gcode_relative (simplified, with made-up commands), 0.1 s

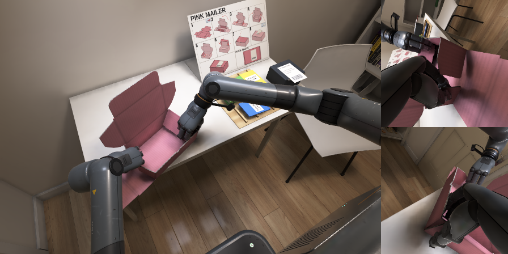R 565 14 828, 11 8 -99, -33 94 4, 46, tips 17 2 125, 25 64 124, 6 64 123, -13 40 64. L 566 245 826, 54 -1 -84, 2 100 0, 0, tips 17 -39 123, 24 -53 124, 6 -52 124, -13 -52 119. Base. Camera 167 225 1501, 52 -28 -81, -48 -88 0

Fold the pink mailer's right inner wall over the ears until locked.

T1 G91 G1 X0.0 Y0.8 Z-0.5 A-0.4 B-0.3 C0.2 S45.5
T2 G91 G1 X0.0 Y0.0 Z0.0 A0.0 B0.0 C0.0 S0.2
